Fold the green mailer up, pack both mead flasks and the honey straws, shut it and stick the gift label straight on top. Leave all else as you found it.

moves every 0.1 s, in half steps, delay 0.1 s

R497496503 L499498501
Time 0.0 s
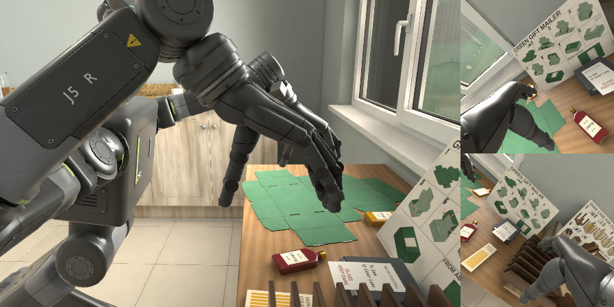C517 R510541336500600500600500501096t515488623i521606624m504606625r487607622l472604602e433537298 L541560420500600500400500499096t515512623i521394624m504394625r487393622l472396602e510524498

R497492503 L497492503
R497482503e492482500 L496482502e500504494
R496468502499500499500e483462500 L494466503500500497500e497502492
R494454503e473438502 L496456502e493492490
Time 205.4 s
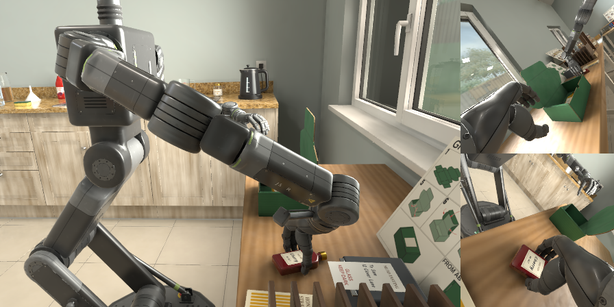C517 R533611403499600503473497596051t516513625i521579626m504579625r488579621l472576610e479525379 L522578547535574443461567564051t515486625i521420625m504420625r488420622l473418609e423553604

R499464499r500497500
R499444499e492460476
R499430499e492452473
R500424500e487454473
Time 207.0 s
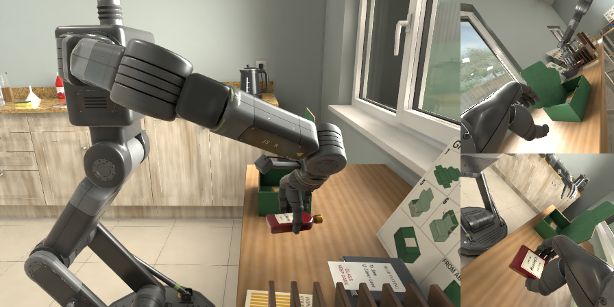C517 R528587410500600503494497600051t515512624i521578626m504578626r488578622l472574610e466507362 L521578547535574443461567564051t515486625i521420625m504420625r488420622l473418609e423553604

R472458550501540499500e461462474
R480464553501540501500
R484472554501540501500
R490480557500540500500
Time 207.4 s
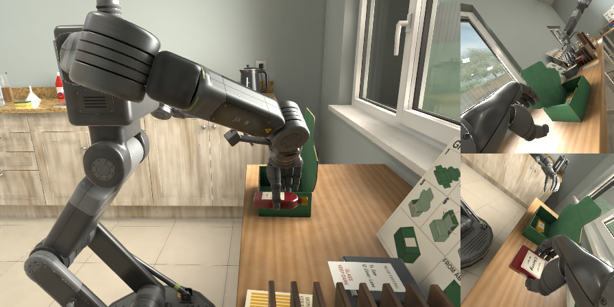C517 R523580419501600503519497598051t515512624i521578626m504578626r488578622l472574610e460501358 L521578547535574443461567564051t515486625i521420625m504420625r488420622l473418609e423553604

R496486560500540500500t500520497i499490498
R504492559500538500500e527476515
R510498559500536500500e533484520
R512504561500536500500e539496523
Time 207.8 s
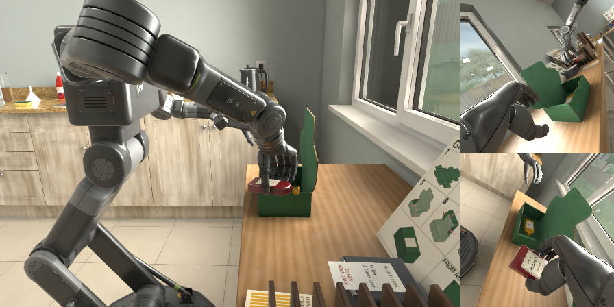C517 R522577433502600502548497588051t515512624i520578625m504578626r488578622l472574610e464494361 L521578547535574443461567564051t515486625i521420625m504420625r488420622l473418609e423553604

R514504560501534501500t500521497e537512524 Le500500500
R514506560501534501500e532538519
R517506563500538500500e535556525
R519508567500542497500e541558533
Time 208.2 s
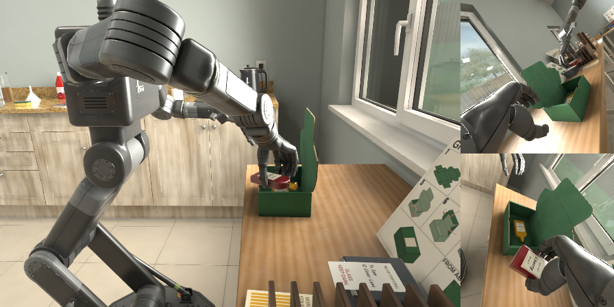C517 R524578444501600502565497576051t515512624i520578625m504578626r488578622l472574610e470498365 L521578547535574443461567564051t515486625i521420625m504420625r488420622l473418609e423553604

R522504570500542497500e548548545
R519508570501542499500e552546555
R519506570501542499500e554542565
R517508569501540499500e553540572
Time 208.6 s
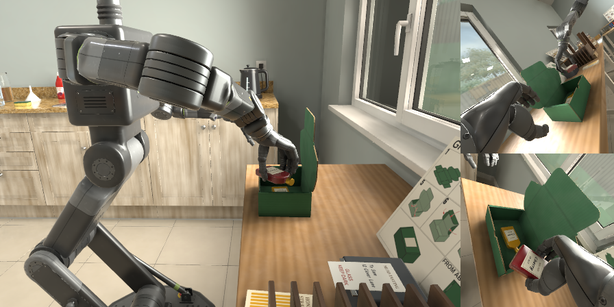C517 R528580459502600502584497553051t515512624i520578625m504578626r488578622l472574610e479508374 L521578547535574443461567564051t515486625i521420625m504420625r488420622l473418609e423553604

R519508570499540499500e555536582
R517508569499540499500e550530586
R519508570500542500500
R519514567500540500500
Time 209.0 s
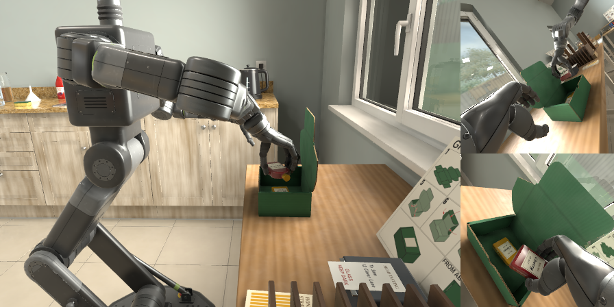C517 R531582473503600501596497527051t515512624i520578625m504578626r488578622l472574610e490516390 L521578547535574443461567564051t515486625i521420625m504420625r488420622l473418609e423553604

R519534562500536500500
R520552549499528499500
R518568525499516499500e503542555
R513570507501506499500e495536531
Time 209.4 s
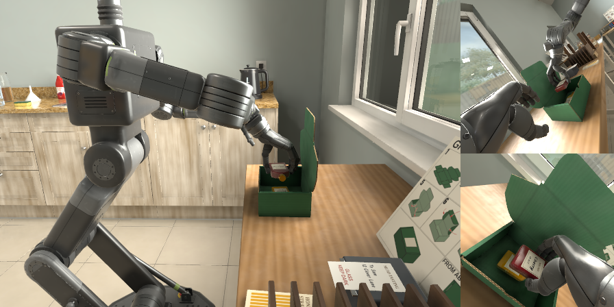C517 R536589487503600500600497502051t515512624i520578625m504578626r488578622l472574610e495524409 L522578547535574443461567563051t515486625i521420625m504420625r488420622l473418609e423553604

R508562497501502499500e493530516
R504546496
R501532499
R500518500
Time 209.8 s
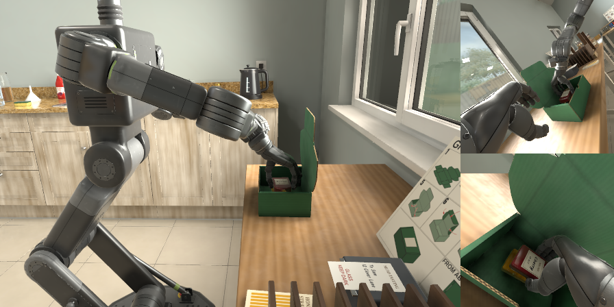C517 R538602487503600500600497498051t515512624i520578625m504578626r488578622l472574610e494531414 L522578547535574443461567564051t515486625i521420625m504420625r488420622l473418609e423553604

R499506499
hold
hold
hold
